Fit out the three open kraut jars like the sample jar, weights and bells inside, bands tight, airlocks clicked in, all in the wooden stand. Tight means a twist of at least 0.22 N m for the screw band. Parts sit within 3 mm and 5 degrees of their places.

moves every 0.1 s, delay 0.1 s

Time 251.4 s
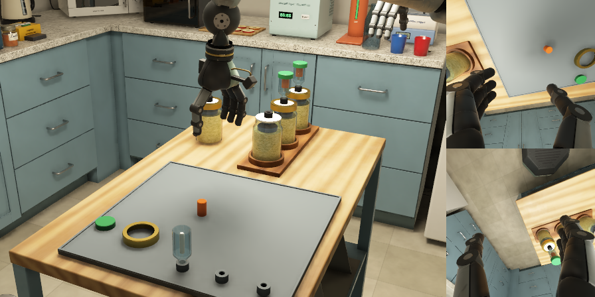C524 R616575621501600499432500426126t500425645i523574647m500574647r477574647e687480606 L495610528495600506431501428089t500556645i523449647m500449647r477448646e514513456

L467499455499480499500m500499500
L466499455499480499500
L465499455499479499500
L467501458499480499500
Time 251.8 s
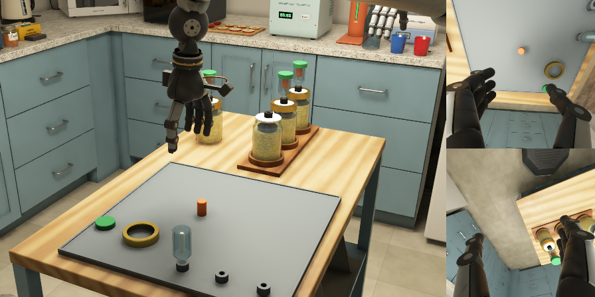C524 R616575621501600499432500426126t500425645i523574647m500574647r477574647e687480606 L479610508496600503457501410088t500554645i523448647m500448647r477448646e514515443

L471506462499482499500
L474514466499483499500
L477526470500483499500e498514501
L479537474500481500500e498520506
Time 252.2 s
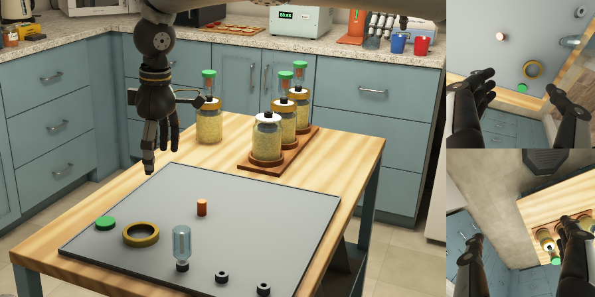C524 R616575621501600500432500426126t500425645i523574647m500574647r477574647e687480606 L464615490498600500487500401088t500554645i523448647m500448647r477448646e514519438

L484545479500480500500
L490547485500481499500
L494542491500484499500
L498534496500488500500
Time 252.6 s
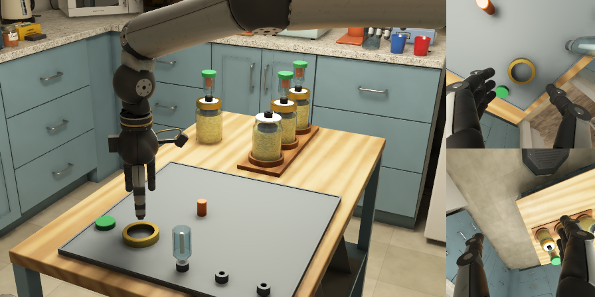C524 R616575621501600500432500426126t500425645i523574647m500574647r477574647e687480606 L458634481500600500516500401088t500554645i523448647m500448647r477448646e513529441

L500524499500492500500
L501515499500496501500
L501507500500498501500
hold
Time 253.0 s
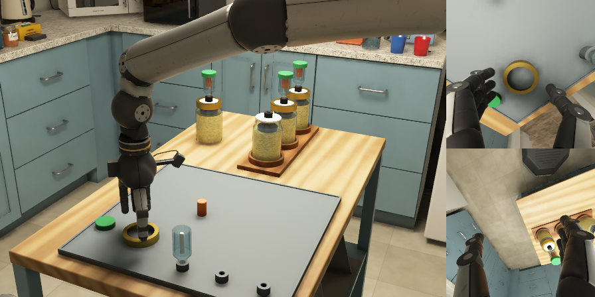C524 R616575621501600500432500426126t500425645i523574647m500574647r477574647e687480606 L457644481500600499526499403088t500554645i523448647m500448647r477448646e513537445

hold
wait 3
L503498500
hold
hold
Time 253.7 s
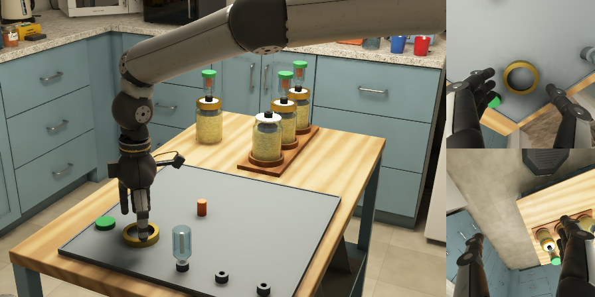C524 R616575621501600499432500426126t500425645i523574647m500574647r477574647e687480606 L457644481500600499526499403088t500554645i523448647m500448647r477448646e513537445

hold
L502502500501500500500
L502505500
L501508499
L501510500t500498500i500502500m500501500r500502500
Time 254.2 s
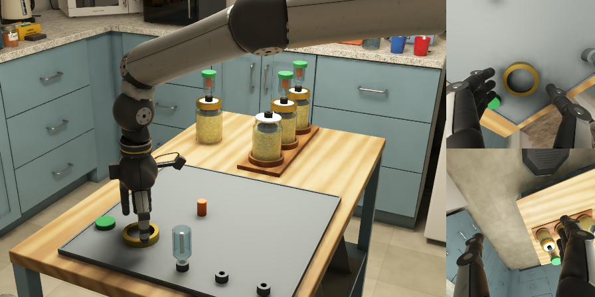C524 R616575621501600500432500426126t500425645i523574647m500574647r477574647e687480606 L458645481500600500526500404088t500554645i523448647m500448647r477448646e513538444

L502510500t500495500i500505500m500505500r500505500
L502509499t500495500i500505500r500505500
L501505499t500496500i500505500m500505500r500505500
L501502500i500505500m500505500r500505500
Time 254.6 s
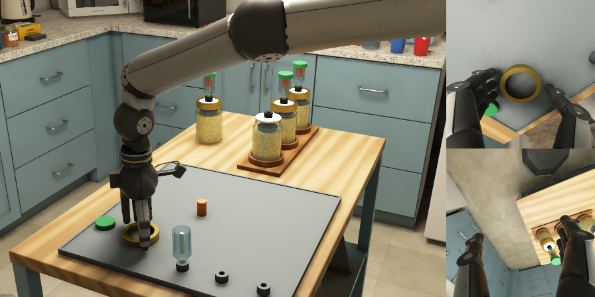C524 R616575621501600500432500426126t500425645i523574647m500574647r477574647e687480606 L458650481500600500526500403081t500551645i523452646m500452647r477452646e513540446

Lt500498500i500505500m500505500r500505500
Lt500497500i500505500m500505500r500505500
Lt500496500i500505500m500505500r500505500
Lt500496500i500505500m500505500r500505500
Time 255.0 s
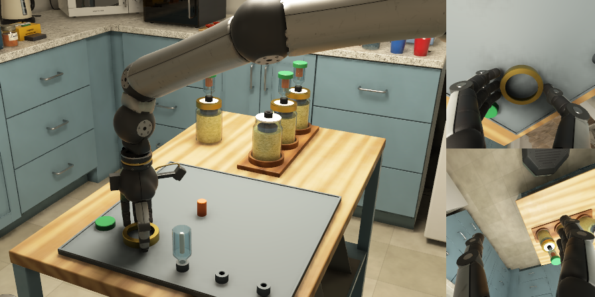C524 R616575621501600500432500426126t500425645i523574647m500574647r477574647e687480606 L458651481500600500526500403073t500548645i523458646m500458647r477458646e514541447

Lt500501500i500505500m500501500r500505500
Li500505500r500505500
Li500505500r500505500
Li500505500r500505500
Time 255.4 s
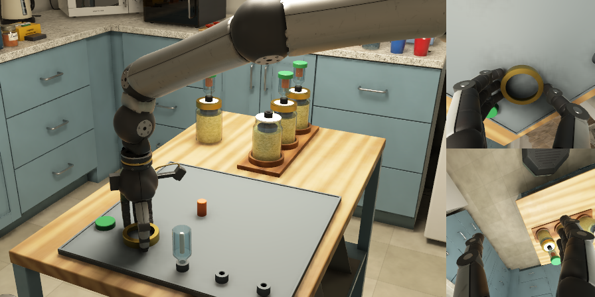C524 R616575621501600500432500426126t500425645i523574647m500574647r477574647e687480606 L458651481500600500526500403072t500548645i523464647m500458647r477464646e514541447

Li500505500r500505500
Li500499500r500505500
Lt500493500i500502500m500502500r500502500
Lt500483499i500506499m500507499r500505499
L501498499t500474497i500512498m500512499r500510498
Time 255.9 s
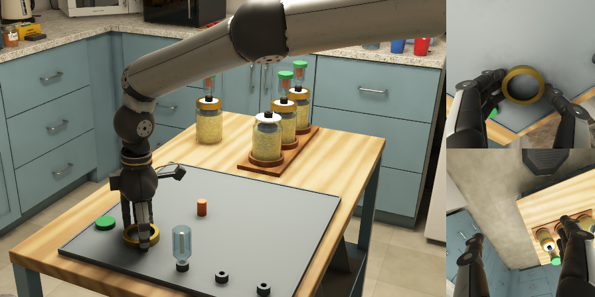C524 R616575621501600500432500426126t500425645i523574647m500574647r477574647e687480606 L458651481500600500526500403071t500548645i523466647m500459647r477467647e514541447

L501493499t500474496i500513497m500513498r500513497
L502485500t500474496i500515497m500514498r500515497
L504475503500498500500
L506466507500496500500
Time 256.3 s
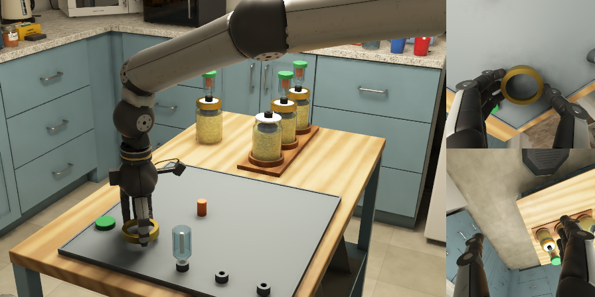C524 R616575621501600499432500426126t500425645i523574647m500574647r477574647e687480606 L458647481500600500526500404068t500546645i523467646m500460646r477467647e513539445

L511459513500494500500
L517457521500493500500
L521459528500493499500e499480505
L524464532499493499500e500478514
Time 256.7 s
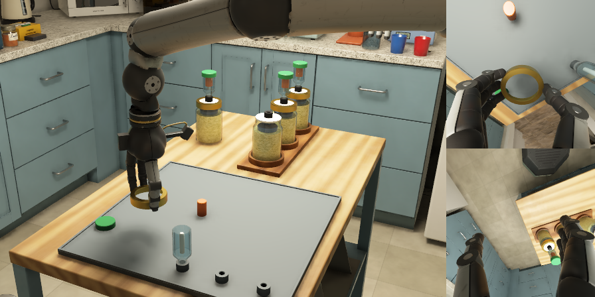C524 R616575621501600500432500426126t500425645i523574647m500574647r477574647e687480606 L463630488499600501535501406068t500546645i523467646m500460646r477467647e513531440

L527468537499493500500e500479518
L529473539500493500500e501478521
L530478539500493500500e501484522
L531480541500493499500e502485528
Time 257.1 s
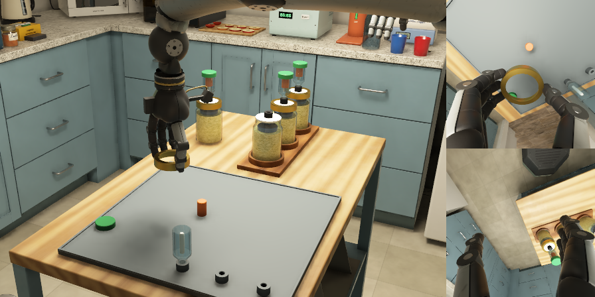C524 R616575621501600499432500426126t500425645i523574647m500574647r477574647e687480606 L474618505499600500545500411068t500546645i523467646m500460646r477467647e513522445

L532484542500493499500e503486531
L533488542500493500500e504490532
L533492542500494500500e506489533
L533494542500494500500e507494536
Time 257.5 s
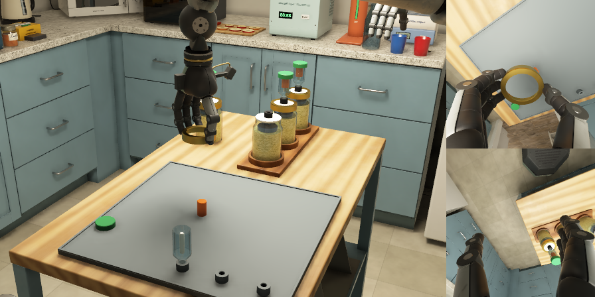C524 R616575621501600500432500426126t500425645i523574647m500574647r477574647e686480606 L488612523500600500554500416068t500546645i523467646m500460646r477467647e514516456

L533496541500493500500e508499536
L534498541501493499500e509502536
L535499542501493499500e512499538
L534500541500493500500e516497541
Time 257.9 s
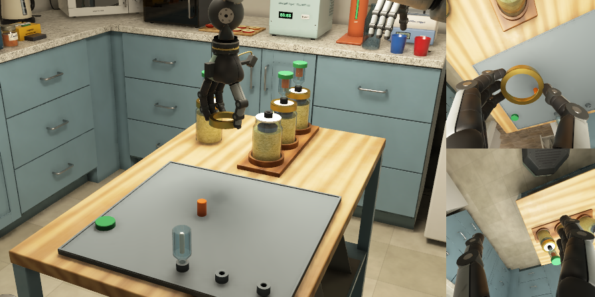C524 R616575621501600500432500426126t500425645i523574647m500574647r477574647e687479606 L502611542500600500562500422068t500546645i523467646m500460646r477467647e517514471

L534500541500493500500e518500542
L534500540501493500500
L534501539501494500500
L533502537500494500500
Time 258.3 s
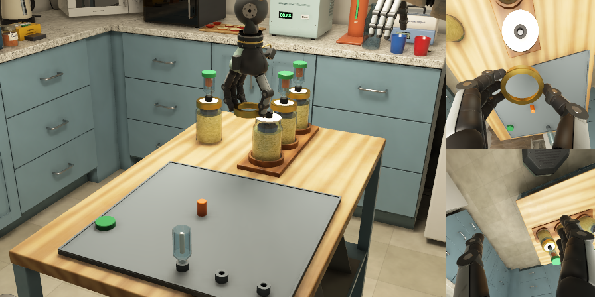C524 R616575621501600499432500426126t500425645i523574647m500574647r477574647e687479606 L517611560500600500570500429068t500546645i523467646m500460646r477467647e524513488

L529503532500494500500
L524503526501495501500
L514505515
L507507506500499500500
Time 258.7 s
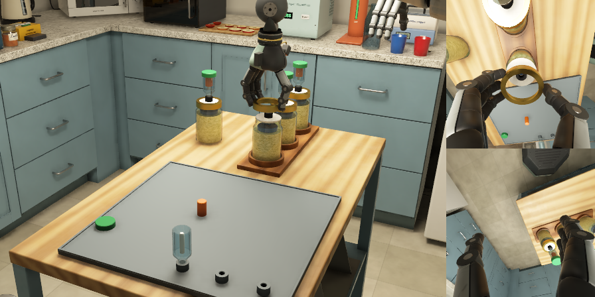C524 R616575621501600499432500426126t500425645i523574647m500574647r477574647e687479606 L527612573500600500576500435068t500546645i523467646m500460646r477467647e533517502

L502505500
hold
hold
hold
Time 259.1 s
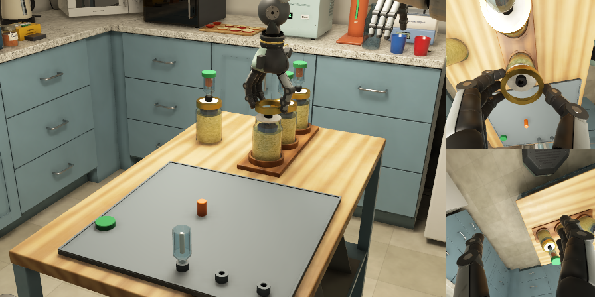C524 R616575621501600499432500426126t500425645i523574647m500574647r477574647e687479606 L529615575500600500576500435068t500546645i523467646m500460646r477467647e535519504

hold
hold
hold
L499500497
hold
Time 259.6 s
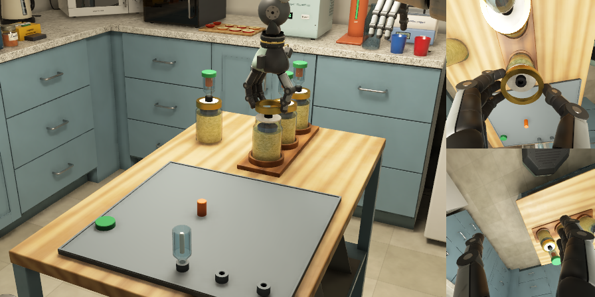C524 R616575621500600499432500426126t500425645i523574647m500574647r477574647e687479606 L529615575500600500576500435068t500546645i523467646m500460646r477467647e535519504

hold
hold
L500501498
L500504499501500501500
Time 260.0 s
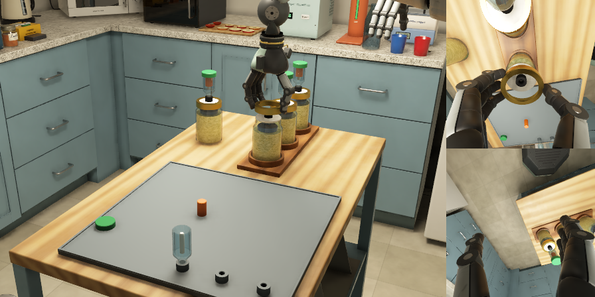C524 R616575621501600499432500426126t500425645i523574647m500574647r477574647e687479606 L529615575500600500576500435068t500546645i523467646m500460646r477467647e535519504

L500507499
L500509498e501504502
L500511498e503505504
L500510499
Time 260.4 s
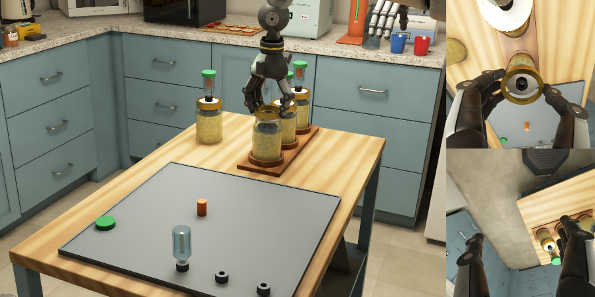C524 R616575621501600499432500426126t500425645i523574647m500574647r477574647e687479606 L529619575499600501576501435068t500546645i523467646m500460646r477467647e535520504

L500507498
L500504498501502500500
L500502498501512500500
L501500498500524500500
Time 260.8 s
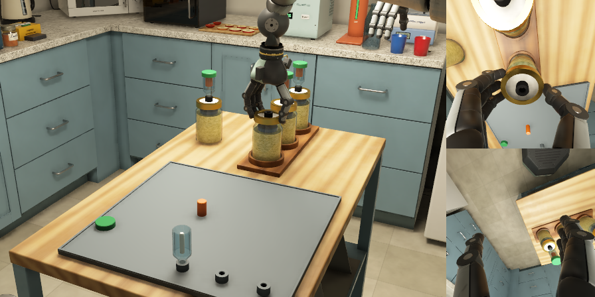C524 R616575621500600499432500426126t500425645i523574647m500574647r477574647e687479606 L529622575499600501575501434068t500546645i523467646m500460646r477467647e535522504

L501500499500538500500
L501500499500549500500e506489505
L502500498500555500500
L502500498500554500500
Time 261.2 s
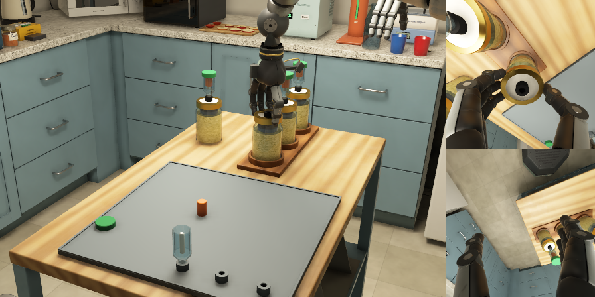C524 R616575621501600499432500426126t500425645i523574647m500574647r477574647e687479606 L529622575500600501522501402068t500546645i523467646m500460646r477467647e536519505

L501500498500555500500
L501500498500555500500e504499504
L501500497500555500500e501505502
L501501497500555500500
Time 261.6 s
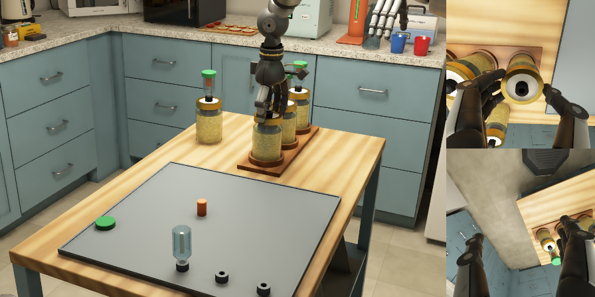C524 R616575621500600499432500426126t500425645i523574647m500574647r477574647e687480606 L529622575501600501452501412068t500546645i523467646m500460646r477467647e537515506

L501501497500554500500e502500502
L501500497500555500500e501504502
L501501497500554500500e502504503
L501501497500555500500e502505503
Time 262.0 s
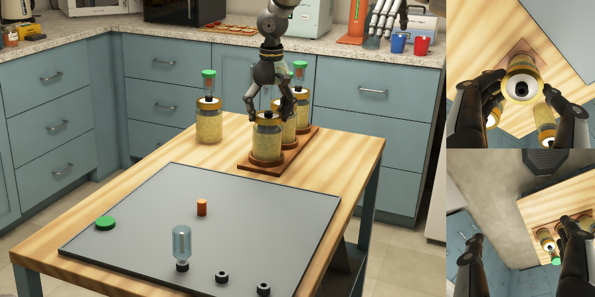C524 R616575621500600499432500426126t500425645i523574647m500574647r477574647e687479606 L530622574502600500401502485068t500546645i523467646m500460646r477467647e537515506

L500500497500555500500e502502502
L500501497500556500500e502504503
L500501497500555500500e502504503
L500500497500554500500e502504503
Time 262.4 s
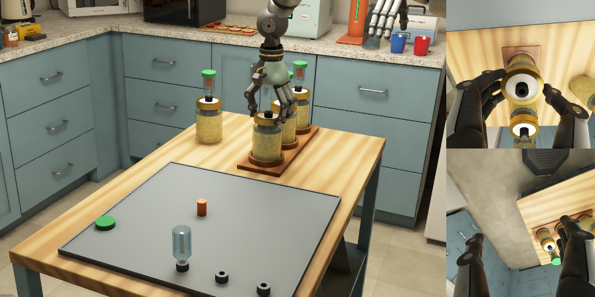C524 R616575621500600499432500426126t500425645i523574647m500574647r477574647e687479606 L530622574502600499422502563068t500546645i523467646m500460646r477467647e538515506

L500500497500554500500e503501503
L500501498500554500500e502502502
L500501498500554500500e502504503
L499500498500555500500e502501502
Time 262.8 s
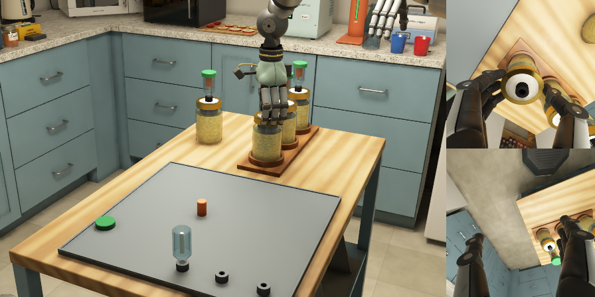C524 R616575621500600499432500426126t500425645i523574647m500574647r477574647e687480606 L529622574501600499492501600068t500546645i523467646m500460646r477467647e538515507

L500501498500554500500e502501502
L500501499500555500500e501505502
L500500499501555500500e500504501
L499500499501553500500t500480498i500511498m500510499r500511498e501500501
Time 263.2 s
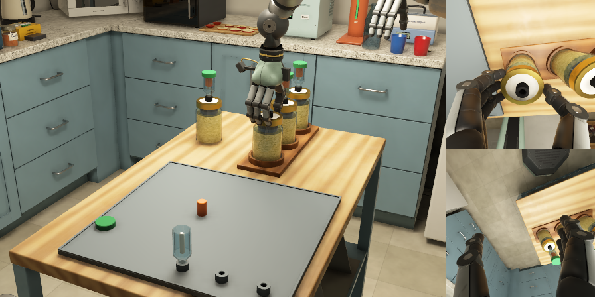C524 R616575621500600499432500426126t500425645i523574647m500574647r477574647e687479606 L529623574500600499567501574068t500546645i523467646m500460646r477467647e538515507

L500500499500546500500t500493500i500504500m500504500r500504500
L500500499500535500500t500501500i500499500m500499500r500499500
L500500499500520500500
Li500499500m500499500r500499500
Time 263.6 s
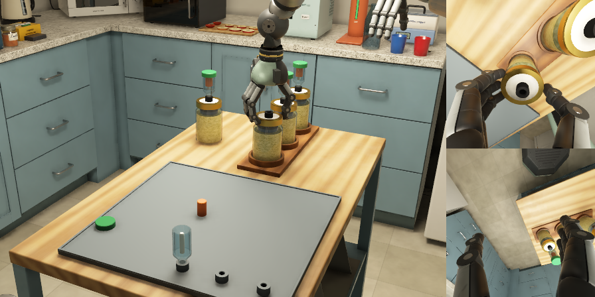C524 R616575621500600499432500426126t500425645i523574647m500574647r477574647e687480606 L529623574499600499598501522071t500548645i523466647m500459646r477466647e539513507

L500500498501501500500t500501500m500499500r500499500
Lt500503500i500497500m500497500r500497500
Lt500507500i500491500m500494500r500491500
Lt500507500i500485500m500494500r500487500
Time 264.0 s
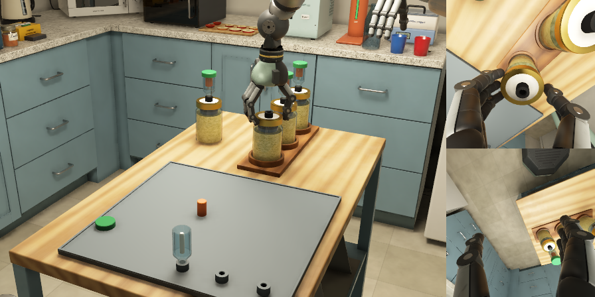C524 R616575621501600499432500426126t500425645i523574647m500574647r477574647e687480606 L529623574499600500598501520075t500549645i523463647m500457646r477464647e539513507

Lt500504500i500489500
Lt500499500
L500499498500495500500i500499500
L500499498500485500500t500497500
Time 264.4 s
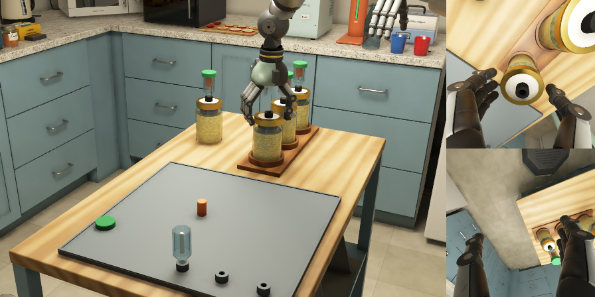C524 R616575621500600499432500426126t500425645i523574647m500574647r477574647e687480606 L529623574499600500598501520084t500554645i523451647m500452646r477452647e539513507

L500499498500472500500t500497500
L501499497500458500500
L501499497500450500500
L501499497500448500500
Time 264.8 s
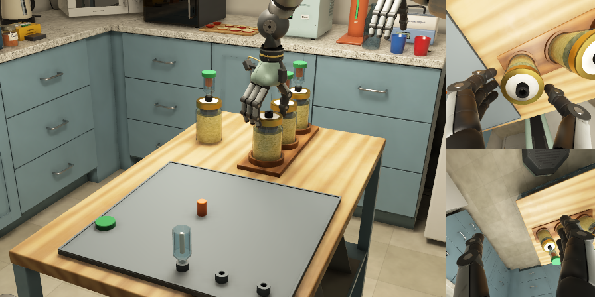C524 R616575621500600499432500426126t500425645i523574647m500574647r477574647e687480606 L529623574499600499576501564081t500551645i523452647m500452646r477452647e538516506

L501499498500447500500
L501500498500447500500
L502500498500447500500
L502499498500447500500e499509501
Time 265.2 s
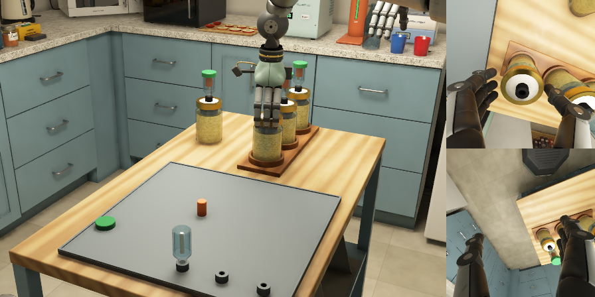C524 R616575621500600499432500426126t500425645i523574647m500574647r477574647e687480606 L529623574500600499507501600081t500551645i523452647m500452646r477452647e536522505

L501499498500447500500e501505502
L501499499500447500500e502502503
L502499499500447500500e502500503
L501499499500448500500e500502502
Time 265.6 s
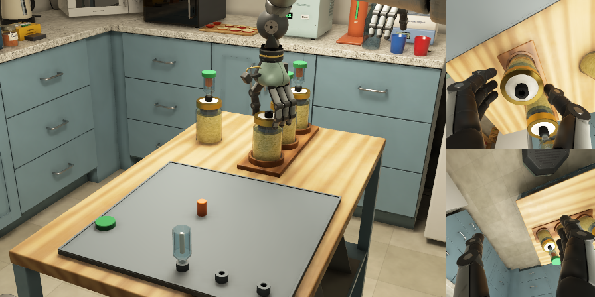C524 R616575621501600499432500426126t500425645i523574647m500574647r477574647e687479606 L529623574501600499433501574081t500551645i523452647m500452646r477452647e535524505

L501499499500448500500e501504502
L501499499500447500500e500502502
L501499499500446500500e500502502
L500499499500448500500e500502502
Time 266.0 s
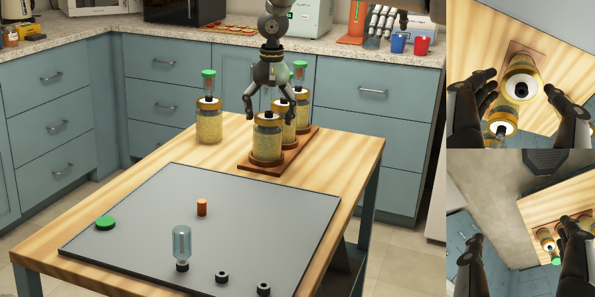C524 R616575621501600499432500426126t500425645i523574647m500574647r477574647e687480606 L530623574501600500400501504081t500551645i523452647m500452646r477452647e535524505

L500499499500450500500t500497500i500502500m500503500r500503500
L500499499500458500500t500495500i500504500m500505500r500505500e501501503
L500500498501470500500i500504500m500505500
L500498499501485500500i500505500m500505500r500505500
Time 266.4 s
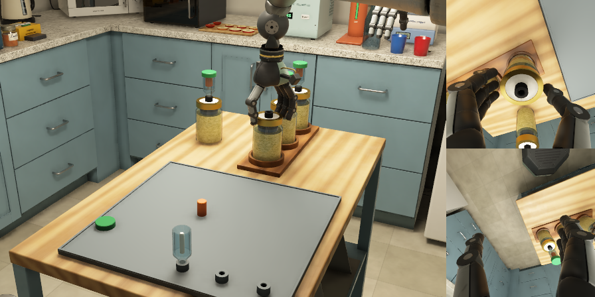C524 R616575621500600499432500426126t500425645i523574647m500574647r477574647e687480606 L530623574501600500417501445077t500549645i523453647m500454646r477454647e534525504

Lt500502500i500505500m500505500r500505500
Li500505500m500505500r500505500
Li500505500m500500501r500505500
L500499498500501500500i500505500m500499500r500505500
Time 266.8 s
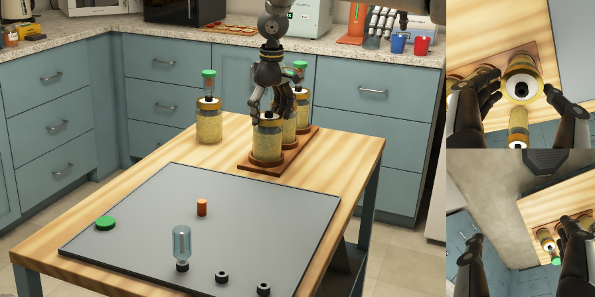C524 R616575621501600499432500426126t500425645i523574647m500574647r477574647e687480606 L530623575501600501425502434072t500549645i523459647m500459646r477460647e534525504

L500500498500503500500i500505500r500505500
L500500498500507500500i500505500r500505500
L500500498500515500500i500505500r500505500e503496504
L501500497500527500500i500505500r500500499
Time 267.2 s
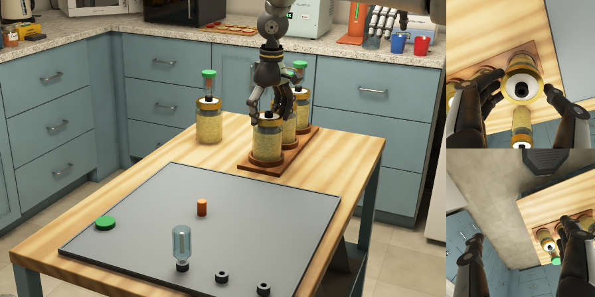C524 R616575621500600499432500426126t500425645i523574647m500574647r477574647e687480606 L530623575501600501420502440074t500549645i523464647m500457647r477465647e534525504

L501499496500541500500t500491500i500504499m500504500r500503499
L500499497500550500500t500482499i500508499m500509500r500508499
L499499497500555500500t500473496i500512497m500513499r500513498e508485507
L499499497500556500500i500514497r500513498
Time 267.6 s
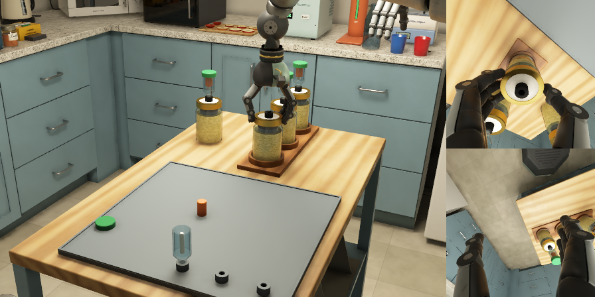C524 R616575621500600499432500426126t500425645i523574647m500574647r477574647e687480606 L530623574502600500400502499069t500546645i523466647m500459647r477466646e535521505

L500500497500555500500t500474496i500516497m500514498r500515497
L500501497501555500500t500475496m500515498e504498504
L499502498501554500500e501504502
L499503498500556500500e502505503
